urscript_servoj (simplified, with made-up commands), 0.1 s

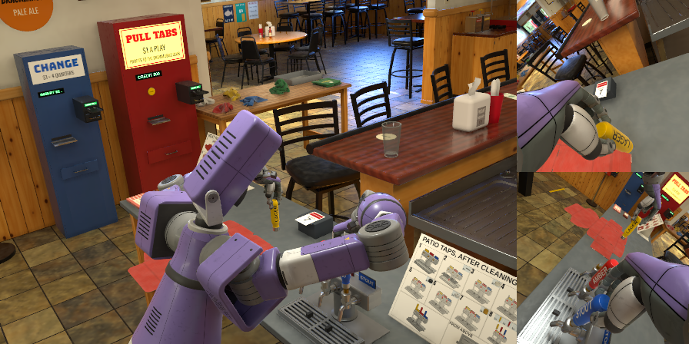R joints 132 45 -113 101 130 -53 -46, 458 -84 313, -1 -2 -100, 4 100 -2, 22, tips 16 26 124, 24 63 125, 6 63 125, -10 43 55. L joints 92 66 -56 114 56 -93 64, 504 323 335, 0 -1 -100, -91 -42 1, 22, tips 16 -27 124, 24 -64 125, 6 -64 125, -10 -43 55. Torso joints 481. Base. Camera -504 -1070 1143, 52 77 -37, 80 -59 -8
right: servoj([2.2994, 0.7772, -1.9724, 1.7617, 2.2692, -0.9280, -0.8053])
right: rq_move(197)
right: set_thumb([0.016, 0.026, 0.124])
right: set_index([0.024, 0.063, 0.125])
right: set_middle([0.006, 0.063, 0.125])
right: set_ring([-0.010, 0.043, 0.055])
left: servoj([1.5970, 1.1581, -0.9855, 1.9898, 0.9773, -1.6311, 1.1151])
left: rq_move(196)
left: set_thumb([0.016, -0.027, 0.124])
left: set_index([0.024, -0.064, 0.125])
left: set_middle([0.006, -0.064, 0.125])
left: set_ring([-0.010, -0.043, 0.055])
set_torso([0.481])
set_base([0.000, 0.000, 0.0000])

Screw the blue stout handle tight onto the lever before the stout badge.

right: servoj([2.4695, 0.8060, -2.1575, 1.9449, 2.0193, -0.6647, -0.2228])
right: rq_move(236)
right: set_thumb([0.018, 0.049, 0.117])
right: set_index([0.021, 0.050, 0.121])
right: set_middle([0.005, 0.053, 0.121])
left: servoj([1.5998, 1.1565, -0.9847, 1.9880, 0.9772, -1.6333, 1.1133])
left: rq_move(236)
left: set_thumb([0.017, -0.049, 0.118])
left: set_index([0.022, -0.054, 0.122])
left: set_middle([0.006, -0.053, 0.120])
